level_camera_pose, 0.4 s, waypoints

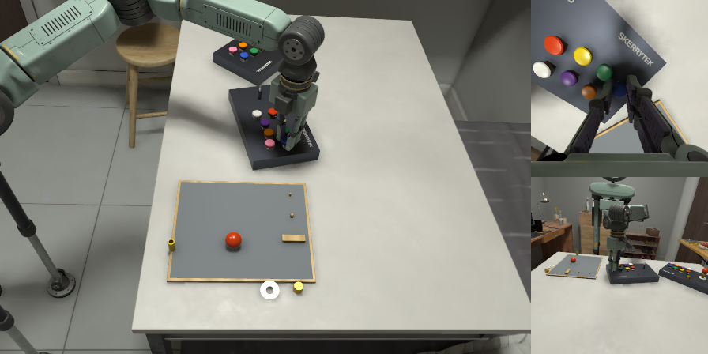R 99 725 741, 0 100 0, 82 0 -58, 20. Camera 789, 5 76 65, 100 -7 0
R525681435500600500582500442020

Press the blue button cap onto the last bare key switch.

R525681435500600500582500442035
